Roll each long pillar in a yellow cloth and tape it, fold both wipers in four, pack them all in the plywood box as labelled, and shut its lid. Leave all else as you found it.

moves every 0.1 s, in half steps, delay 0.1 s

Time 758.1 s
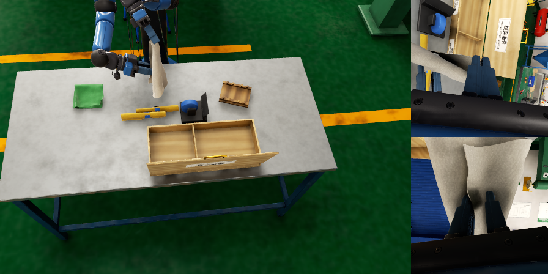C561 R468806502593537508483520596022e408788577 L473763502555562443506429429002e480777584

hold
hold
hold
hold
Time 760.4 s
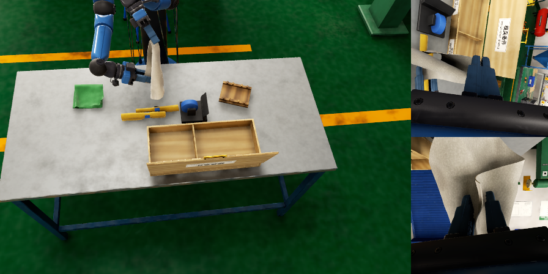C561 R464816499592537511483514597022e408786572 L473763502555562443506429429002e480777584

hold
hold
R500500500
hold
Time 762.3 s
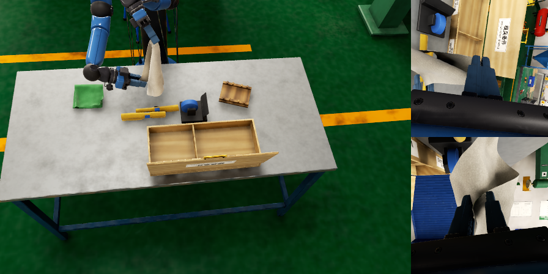C561 R457822497592537511483514598022e405785569 L473763502555562443506430429002e480777584

hold
hold
hold
hold
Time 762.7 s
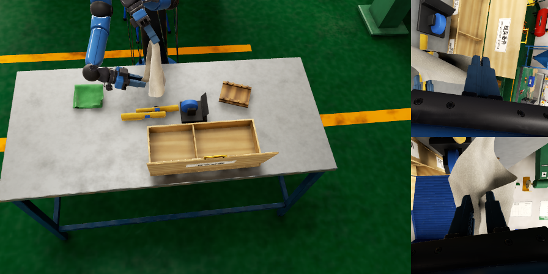C561 R457822497592537511483514598022e405785569 L473763502555562443506429429002e480777584

hold
hold
hold
hold
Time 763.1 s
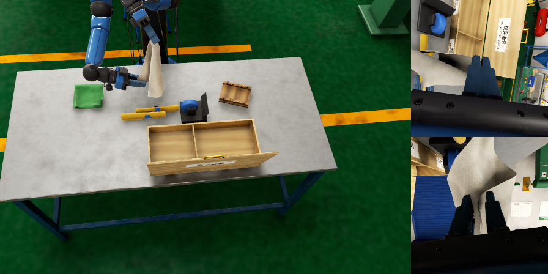C561 R457822497592537511483514598022e405785569 L473763502555562443506430429002e480777584

hold
R501494502
R504488503500500500488
hold
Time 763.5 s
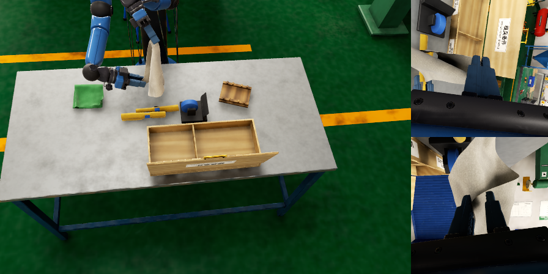C561 R457821497592537511483514598022e405786569 L473763502555562443506430429002e480777584

hold
R500498500
hold
hold
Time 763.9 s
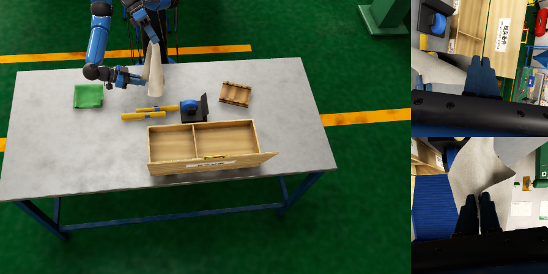C561 R457820497592537511483514598009e405786569 L473763502555562443506429429002e480777584

R500500500500500500491
hold
hold
hold
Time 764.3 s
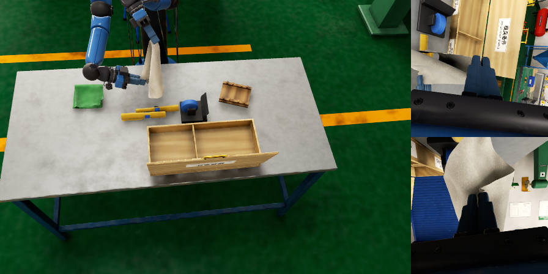C561 R457820497592538512482513597006e405785569 L473763502555562443506429429002e480777584

hold
hold
hold
hold
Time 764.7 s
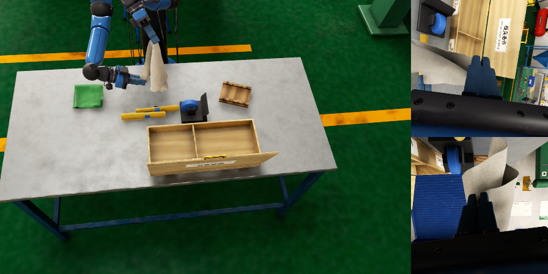C561 R457820497592537511483514598006e405786569 L473763502555562443506430429002e480777584

hold
hold
hold
hold
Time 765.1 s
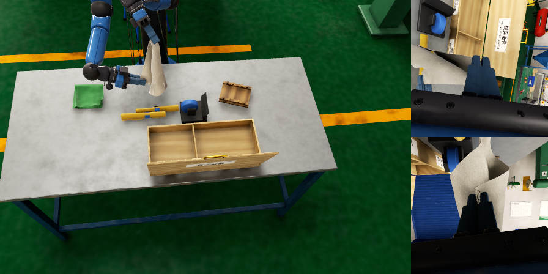C561 R457820497592537511483514598006e405786569 L473763502555562443506429429002e480777584

hold
hold
hold
hold
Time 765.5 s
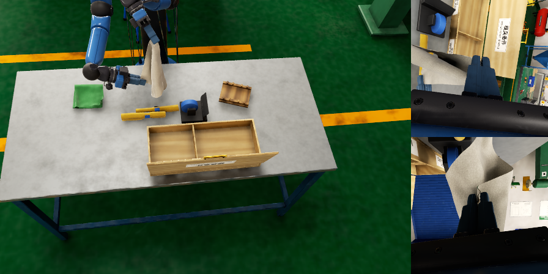C561 R457820497592537511483514598006e405785569 L473763502555562443506430429002e480777584

hold
hold
hold
hold
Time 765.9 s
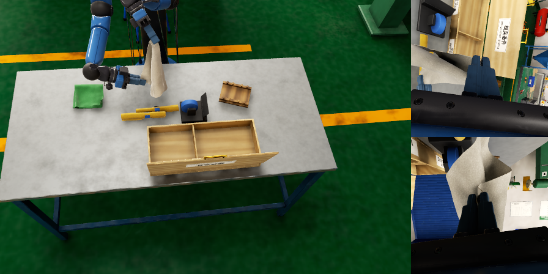C561 R457820497592537511483514598006e405785569 L473763502555562443506429429002e480777584

hold
hold
hold
hold
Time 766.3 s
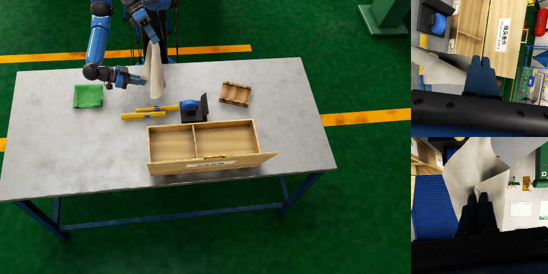C561 R457820497592537511483514598006e405785569 L473763502555562443506429429002e480777584

hold
hold
hold
hold
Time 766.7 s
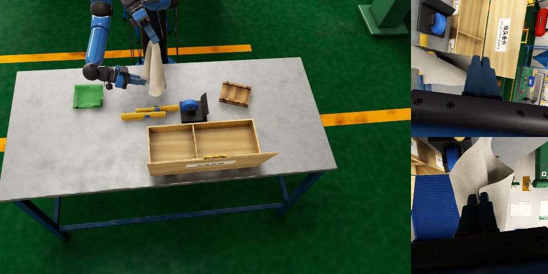C561 R457820497592537511483514598006e405785569 L473763502555562443506429429002e480777584

hold
hold
hold
hold
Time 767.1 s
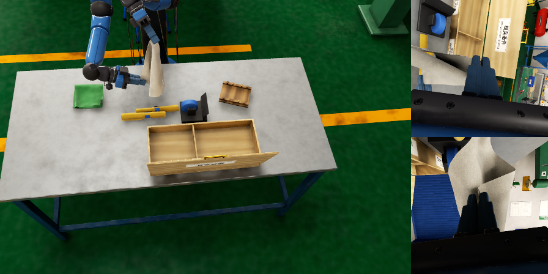C561 R457820497592537511483514598006e405785569 L473763502555562443506429429002e480777584

hold
hold
hold
hold
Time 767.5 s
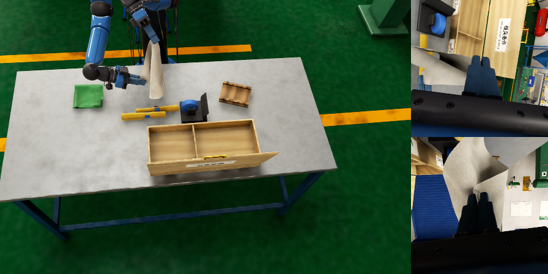C561 R457820497592537511483514598006e405785569 L473763502555562443506429429002e480777584

hold
hold
hold
hold
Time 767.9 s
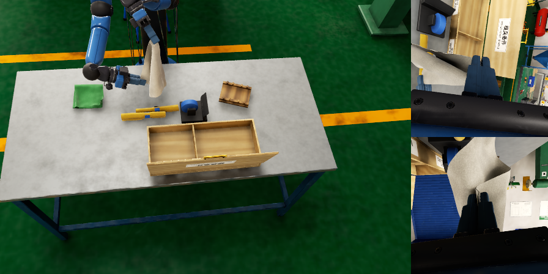C561 R457820497592537511483514598006e405786569 L473763502555562443506429429002e480777584

hold
hold
hold
hold
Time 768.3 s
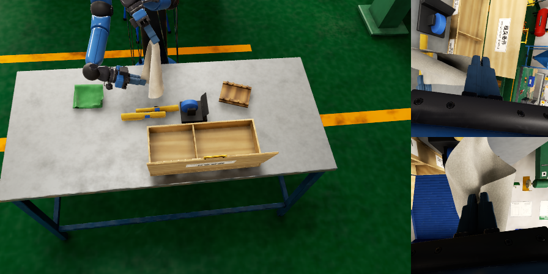C561 R457820497592537511483514598006e405786569 L473763502555562443506429429002e480777584

hold
hold
hold
hold
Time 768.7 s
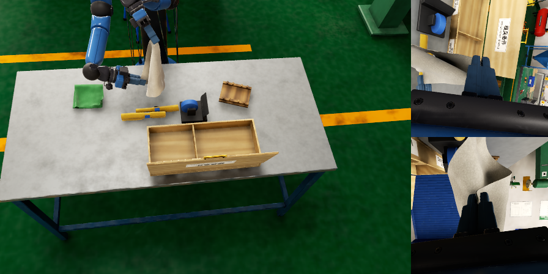C561 R457820497592537511483514598006e405786569 L473763502555562443506430429002e480777584

hold
hold
hold
hold
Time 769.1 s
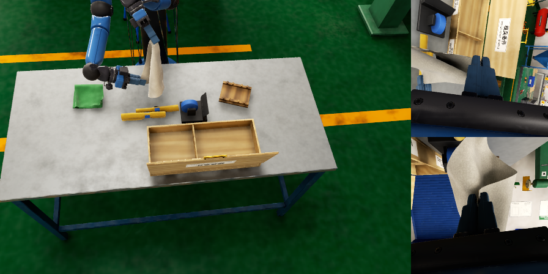C561 R457820497592537511483514598006e405785569 L473763502555562443506430429002e480777584

R491494500497502504500 L504500503
R484488500494502510500 L508502502501502502500
R474482498491504514500 L513506502501504506500
R467478498489506517500 L516508505501504506500
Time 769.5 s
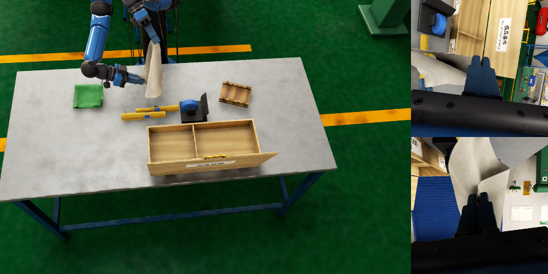C561 R454818496590543508484517597006e405786572 L474764502552563443507430429002e482778584

R465476498487506518500 L518510504501504506500
R467476498487504518500 L516512505501504506500
R467478498487504518500 L515512503501504506500
R467478498487506518500 L515514503503504505500
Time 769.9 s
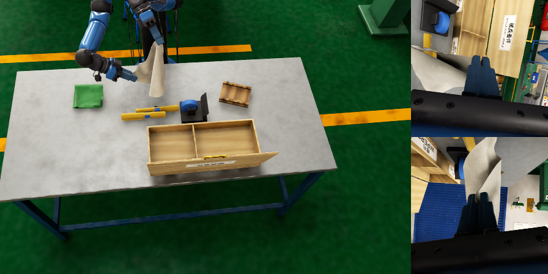C561 R446813496583556499485524596006e404788576 L478766503547566442508431428002e485780586

R471476497487504518500 L514514501504504507500
R473478496489504517500 L513514502502504508500
R473478496487506518500 L511516503501504506500
R477478499487506518500 L511516503501504506500
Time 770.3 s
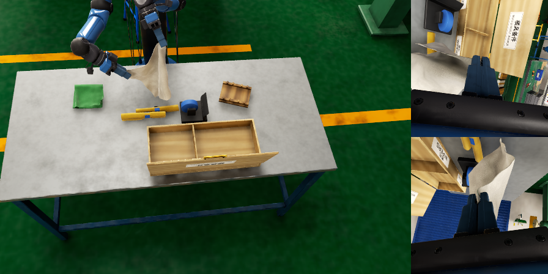C561 R439808495574566490485531594006e404789578 L480770503542570442508433426002e489782588

R478478498487504518500 L511514503501504506500
R481482499487504518500 L508516502504504507500
R481482499488508520500 L507518501505504509500
R483482498489512522500 L507520501504504512500
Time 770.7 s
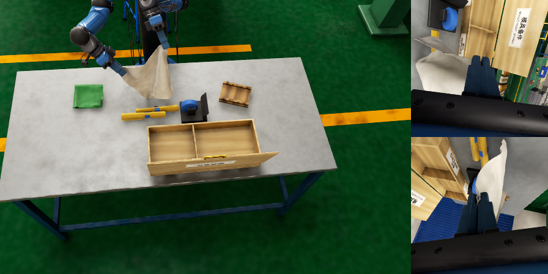C561 R435804495563575480484538591006e404789580 L482774504536573442510436424002e492783589

R483480498489512522500 L505520502504506512500
R484480500489512522500 L505520502506506511500
R484482500492512523500 L505522502506506511500
R483482498492512523500 L505524502506504511500
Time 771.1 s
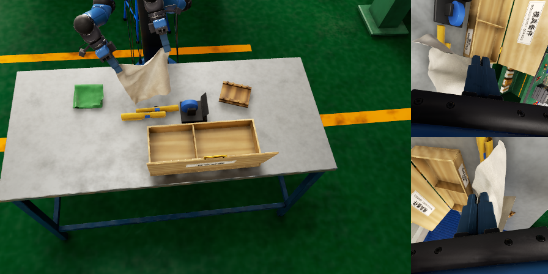C561 R431800494547582469486542590006e406790583 L484778504527578444512439421002e496785591

R485480497489510522500 L504526503504504512500
R487482498489512522500 L503526501505506513500
R487482500490512524500 L503526501507506512500
R488482502490512524500 L502526504506506511500
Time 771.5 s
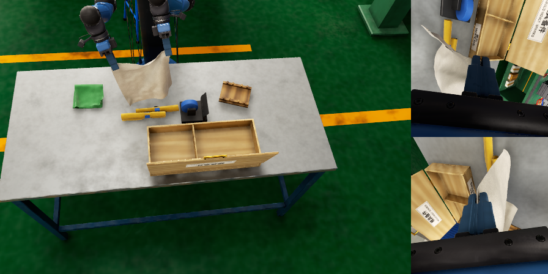C561 R428795494529586459486547587004e407790584 L484784504518582446514444418002e499786592

R489482501489512522500 L502528504506504511500
R491482500491512521500 L501526502506504511500
R492486502492510518500 L500522500505504509500
R496490500493506513500 L498516501504504507500
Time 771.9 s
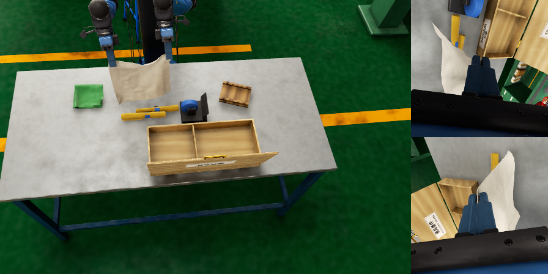C561 R426792494512586451486551585004e409791585 L484790505510585449515448416002e502787594

R497494499497502506500 L499508503
hold
hold
hold
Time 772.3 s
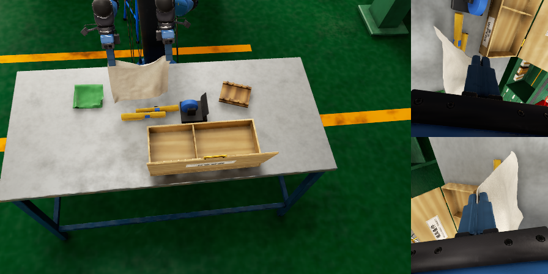C561 R425791494509586449485551584004e410791586 L484791505508586450515449415002e502788595

hold
hold
hold
hold
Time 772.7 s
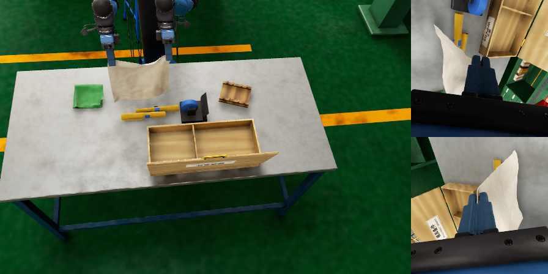C561 R425791494509586449485551584004e410791586 L484791505508586450515449415002e502788595

L500500500
hold
hold
hold
